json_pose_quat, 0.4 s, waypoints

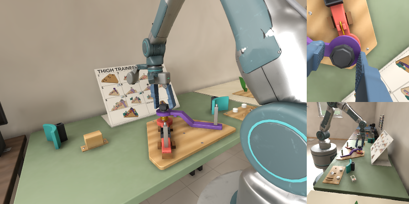R 542 71 94, 1 -1 -100, 74 68 0, 63. Base. Camera -110 261 321, 93 -24 -29, -27 -96 -7
{"arm": {"position": [0.542, 0.071, 0.094], "rotation": [0.004, 0.403, 0.915, -0.002], "gripper": 0.063}, "base": [0.000, 0.000, 0.000]}

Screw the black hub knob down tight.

{"arm": {"position": [0.517, 0.081, 0.093], "rotation": [0.003, -0.036, 0.999, 0.002]}}
